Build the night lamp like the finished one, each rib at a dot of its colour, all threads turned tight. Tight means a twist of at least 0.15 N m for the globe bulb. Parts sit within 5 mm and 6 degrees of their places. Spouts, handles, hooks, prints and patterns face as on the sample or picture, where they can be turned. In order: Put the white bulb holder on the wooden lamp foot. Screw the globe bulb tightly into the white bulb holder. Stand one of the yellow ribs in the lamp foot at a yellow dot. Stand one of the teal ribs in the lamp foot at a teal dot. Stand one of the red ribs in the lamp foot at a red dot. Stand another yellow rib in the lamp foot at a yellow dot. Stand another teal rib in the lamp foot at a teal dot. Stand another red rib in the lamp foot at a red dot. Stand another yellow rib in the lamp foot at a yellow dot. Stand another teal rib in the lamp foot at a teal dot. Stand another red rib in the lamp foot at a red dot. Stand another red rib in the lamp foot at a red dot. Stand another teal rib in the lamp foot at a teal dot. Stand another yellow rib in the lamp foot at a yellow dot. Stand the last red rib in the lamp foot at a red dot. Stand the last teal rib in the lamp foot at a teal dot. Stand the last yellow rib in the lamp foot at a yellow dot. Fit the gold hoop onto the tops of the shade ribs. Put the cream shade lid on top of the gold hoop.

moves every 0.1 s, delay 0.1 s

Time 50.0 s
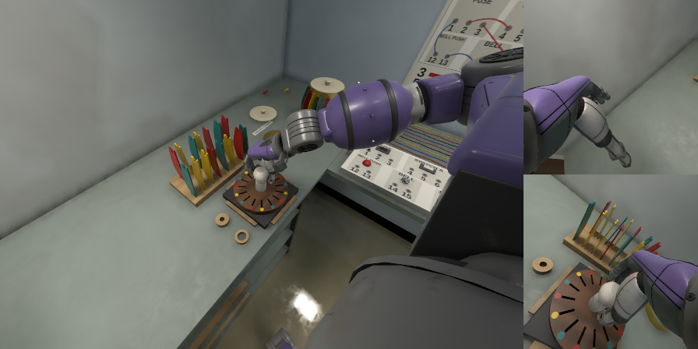C549 R502611347501600500418501557055t515511624i524582625m506582625r490540566e589534322 L387534262500600500565500424096t515512623i521394624m504394625r487393622e391528182 E459549

R500500501500469500500
R500500501500469500500
R500500501500469500500
R500499501500467500500
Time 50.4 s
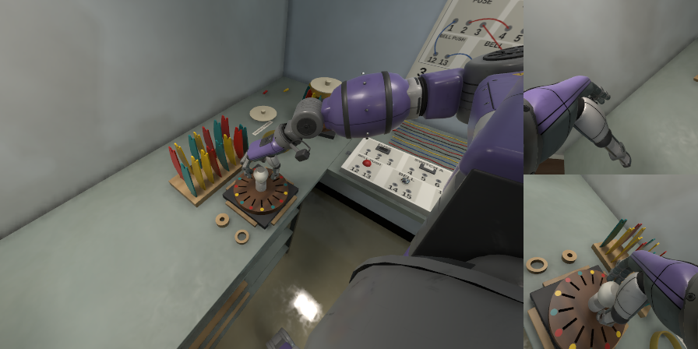C549 R502611348501600500401501514055t515511624i524582625m506582625r490540566e590533322 L387534262500600500565500424096t515512623i521394624m504394625r487393622e391528182 E459549

R500500500500463500500e484499512
R499500499499459500500
R499499500499455500500
R499500499499449500500
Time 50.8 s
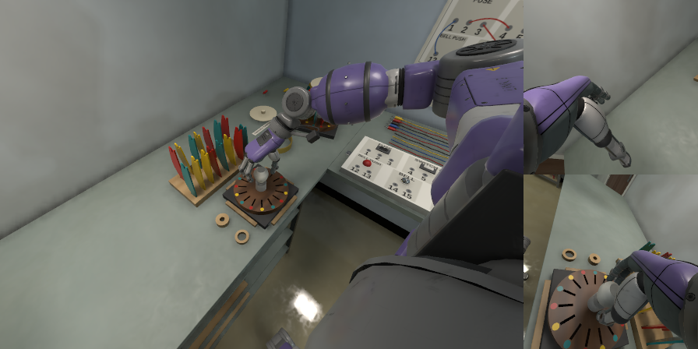C549 R502610348501600500409501458055t515511624i524582625m506582625r490540566e583533327 L387534262500600500565500424096t515512623i521394624m504394625r487393622e391528182 E459549

R499500499500445500500
R500500499500445500500e455505517
R500500500500445499500
R500500500501445499500e455501512
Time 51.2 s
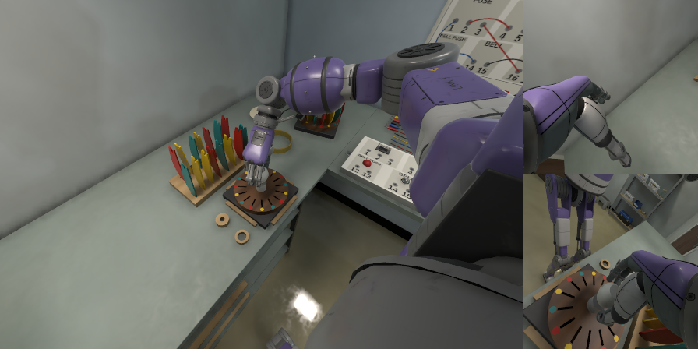C549 R502610348499600500468500405055t515511624i524582625m506582625r490540566e566536335 L387534262500600500565500424096t515512623i521394624m504394625r487393622e391528182 E459549

R500502499501445499500
R500501500501444499500
R500500500501443499500e468496504
R500500500501443499500t500501500i500499500
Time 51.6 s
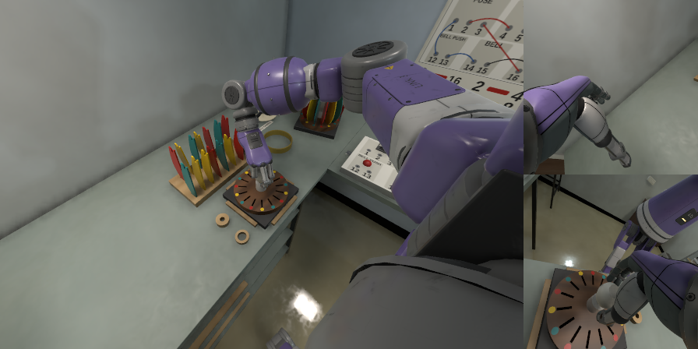C549 R502610347499600500548500412055t515511624i524582625m506582625r490540566e549537338 L387534262500600500565500424096t515512623i521394624m504394625r487393622e391528182 E459549

R500500501501451499500t500505500i500495500m500495500
R501501500501463499500
R500500500501476499500t500505500i500495500m500495500e495495500
R500500500t500504500i500495500m500495500
